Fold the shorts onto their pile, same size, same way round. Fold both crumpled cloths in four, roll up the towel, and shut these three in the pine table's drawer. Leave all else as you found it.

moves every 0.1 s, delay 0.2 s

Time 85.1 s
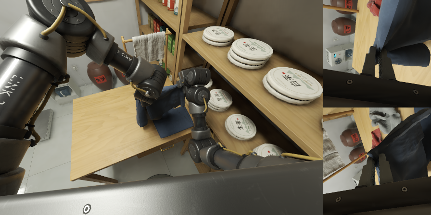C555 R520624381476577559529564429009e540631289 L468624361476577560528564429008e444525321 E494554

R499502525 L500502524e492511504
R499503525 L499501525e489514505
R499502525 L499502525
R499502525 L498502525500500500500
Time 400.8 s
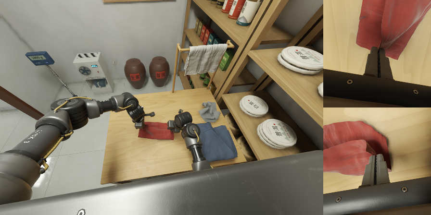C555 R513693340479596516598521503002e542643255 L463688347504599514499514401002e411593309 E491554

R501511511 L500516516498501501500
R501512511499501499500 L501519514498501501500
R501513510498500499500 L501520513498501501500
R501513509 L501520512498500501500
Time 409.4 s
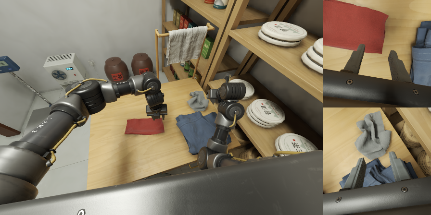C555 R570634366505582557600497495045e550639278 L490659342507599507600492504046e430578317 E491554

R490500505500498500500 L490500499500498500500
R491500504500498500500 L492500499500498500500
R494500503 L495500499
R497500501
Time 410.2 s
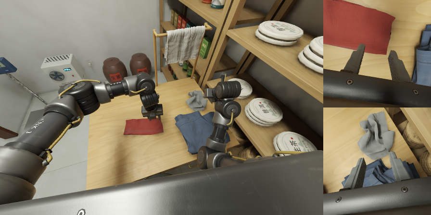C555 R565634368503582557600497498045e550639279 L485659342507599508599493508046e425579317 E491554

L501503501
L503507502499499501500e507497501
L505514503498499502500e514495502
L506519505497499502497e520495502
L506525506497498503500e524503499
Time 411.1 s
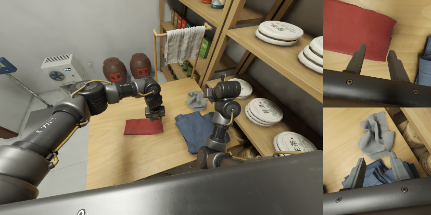C555 R565634368503582557600497498045e550639279 L487671344502600502599497512042e437581316 E491554

L501525500
L500518500
L500513500
L500506501
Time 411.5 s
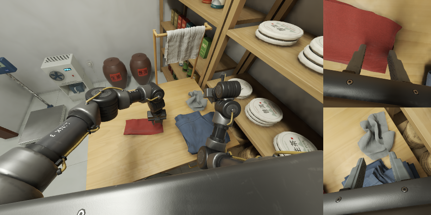C555 R565634368503582557600497498045e550639279 L488681345500600500599500513042e444586313 E491554

L500503500
hold
hold
hold
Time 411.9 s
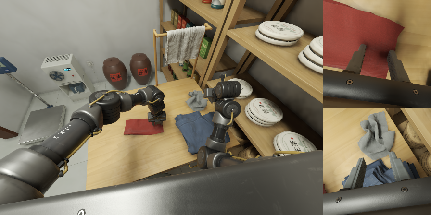C555 R565634368503582557600497498045e550639279 L488684345500600500599500513042e445587313 E491554

L500500500
L500502500
L500503500
L500504499
L500503500
L500503500
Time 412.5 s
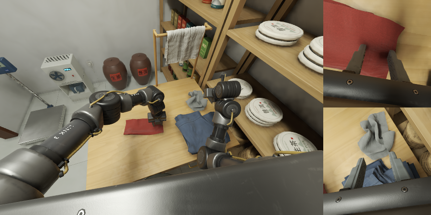C555 R565634368503582557600497498045e550639279 L488685345500600500599500513042e445588313 E491554

L500503500
L500504500
L500504500
hold
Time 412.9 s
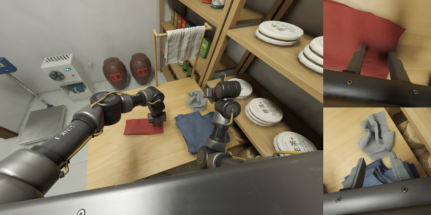C555 R565634368503582557600497498045e550639279 L488686345500600500599500513042e445588312 E491554

L500503500
hold
hold
hold
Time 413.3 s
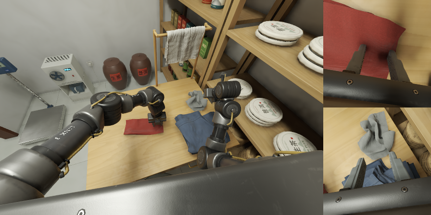C554 R565634368503582558600497498045e550639280 L488686345500600500599500513042e446589312 E491554

L500503499500500500495
hold
hold
hold
L499502500499500501496
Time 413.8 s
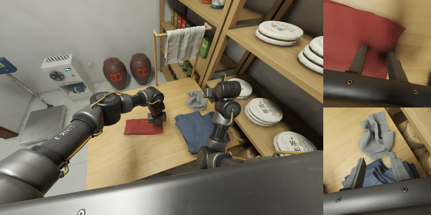C555 R565634368503582557600497498045e550639279 L488686345501600501599499513037e445589312 E491554

L499503500
hold
hold
L498503500500500500496
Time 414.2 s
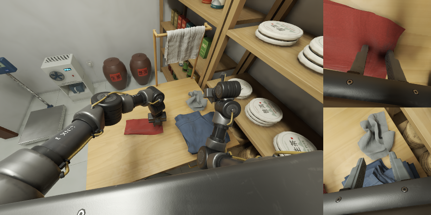C554 R565634368503582557600497498045e550639280 L488686345500600500599500513034e446589312 E491554

hold
hold
hold
L499503499500500501495
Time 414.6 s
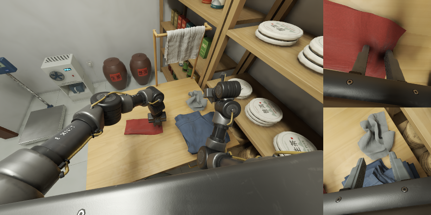C554 R565634368503582557600497498045e550639280 L488686345501600500599499513030e445589312 E491554

hold
hold
hold
L499503499500500500496
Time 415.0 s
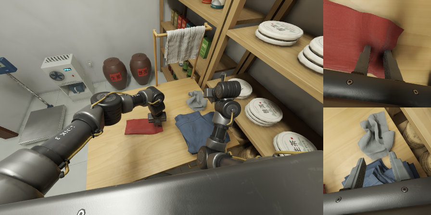C554 R565634368503582557600497498045e550639279 L488686345500600500599500513026e446589312 E491554

hold
hold
hold
L499503499499500501495
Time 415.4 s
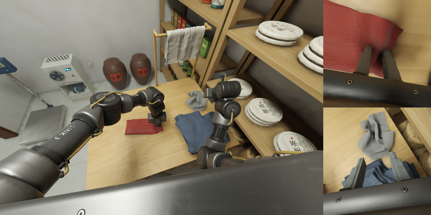C554 R565634368503582557600497498045e550639279 L488686345501600501599499513022e445589312 E491554

hold
hold
hold
L499503500500499500495
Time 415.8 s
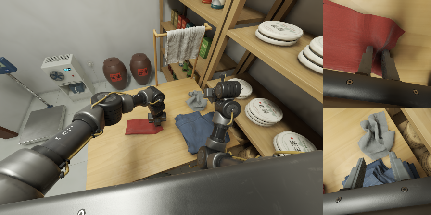C554 R565634368503582557600497498045e550639280 L488686345500600500599500513018e446589312 E491554

hold
hold
hold
L499503500500500500496
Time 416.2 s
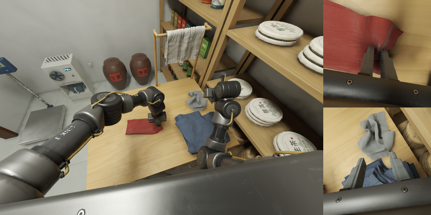C554 R565634368503582557600497498045e550639280 L488686345500600500599500513013e446589312 E491554

hold
hold
hold
L499503499499500500495
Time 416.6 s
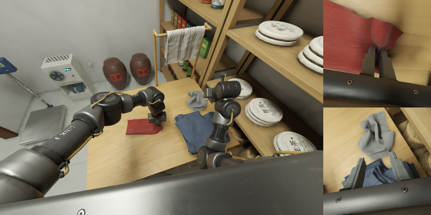C554 R565634368503582557600497498045e550639280 L488686345500600501599500513009e446589312 E491554

L499503499499500500495
hold
hold
hold
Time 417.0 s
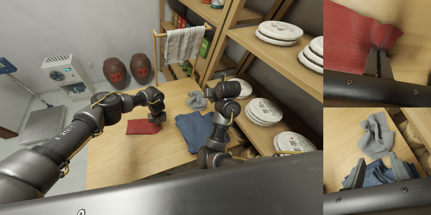C555 R565634368503582557600497498045e550639279 L488686345500600500599500513004e446589312 E491554

L499503499500500501490
hold
hold
hold
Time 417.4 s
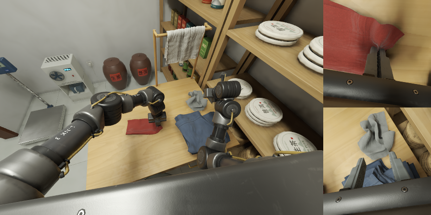C554 R565634368503582557600497498045e550639279 L489686345500600500599500513003e446589312 E491554

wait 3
L498499500500500499500
L497497499
L495492500500501497500
L493487500500501496500
L490482500500501495500
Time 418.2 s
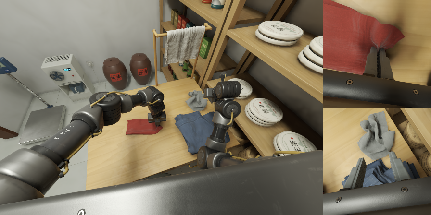C555 R565634368503582557600497498045e549639279 L488685345501600500599499513003e444588312 E491554

L489480498500501495500
L488479499500501494500
L487480499500501494500
L485482499500501492500
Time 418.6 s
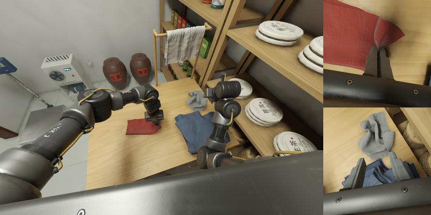C555 R565634368503582557600497498045e550639279 L484678345507600501599493512003e431585315 E491554

L484482498500501491500
L482483498501501490500
L482483498501501490500
L480485498501501490500
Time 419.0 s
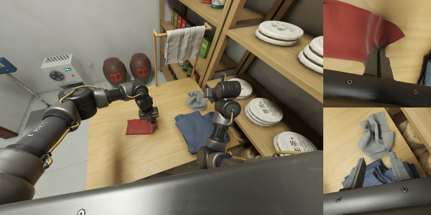C555 R565634368503582557600497498045e549639279 L479672344515599501598485511003e419584315 E491554

L479487499500501490500e460496490
L479492499501500490500
L479495498501501490500
L480500497501501489500
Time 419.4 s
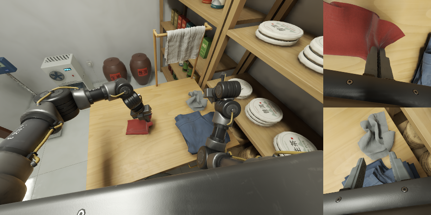C555 R565634368503582557600497498045e550639279 L471666344529596502595470509003e400583310 E491554

L479503498501501489500
L481506499501501489500
L484506499501501491500
L489506499501500493500
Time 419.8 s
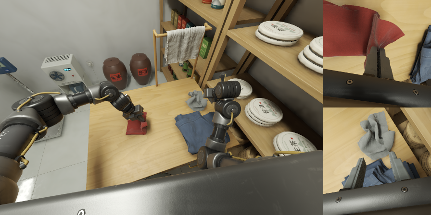C555 R565634368503582557600497498045e550639279 L465666343541591503591459508003e390585305 E491554

L493504499501500495500
L496503500
hold
L500500500
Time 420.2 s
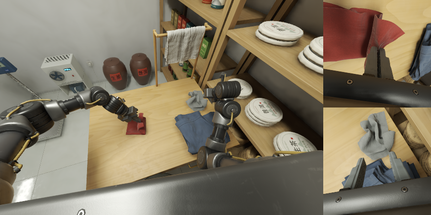C555 R565634368503582557600497498045e550639279 L460668342549587504587450507003e383588299 E491554

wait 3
L497501500500500501500
L493503499499500502500
L488506499499500504500
L485509498499500505500
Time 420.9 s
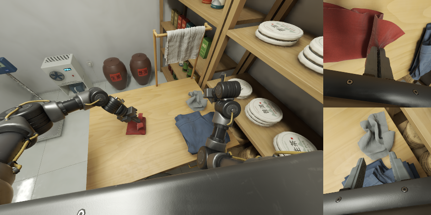C555 R565634368503582557600497498045e550639279 L459668343550587504586450506003e383588299 E491554

L483513498500500508500
L483516498500500511500
L485519498499500515500
L487520499498500517500e522497515
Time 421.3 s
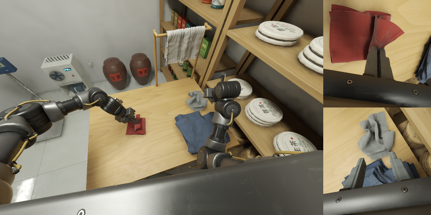C555 R565634368503582557600497498045e550639279 L454671342544590503589456507003e382588299 E491554

L490519499499500517500e524497516
L493516500499500515500
L495512500500500512500
L497508500500500508500
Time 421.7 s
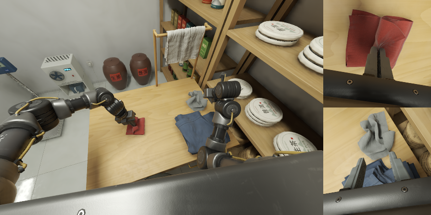C555 R565634368503582557600497498045e550639279 L448679341523597502597477507003e391587304 E491554

L498505499
hold
hold
hold
